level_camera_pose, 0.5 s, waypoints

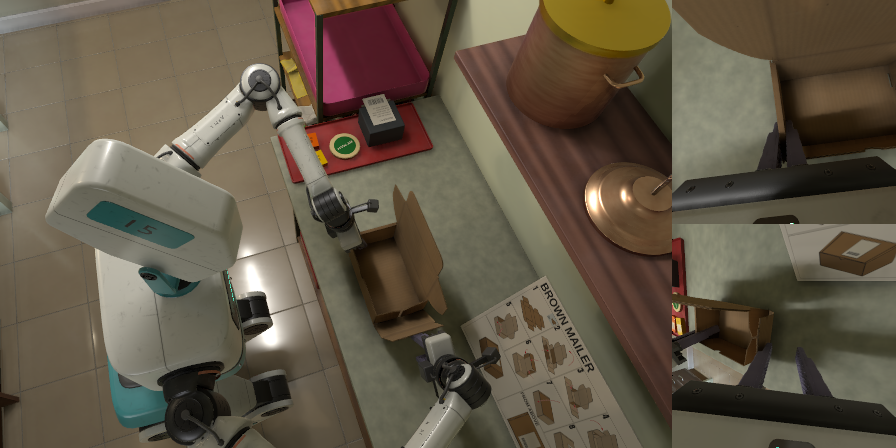R 215 1135 264, -15 87 47, 26 49 -83, 44. L 92 1195 555, 33 94 10, 30 0 -96, 8. Base. Camera 1215, 2 89 45, 100 -2 0
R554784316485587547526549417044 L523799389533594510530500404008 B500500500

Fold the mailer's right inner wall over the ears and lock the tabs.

R547784337482581556525559423044 L523799389533594510530500404000
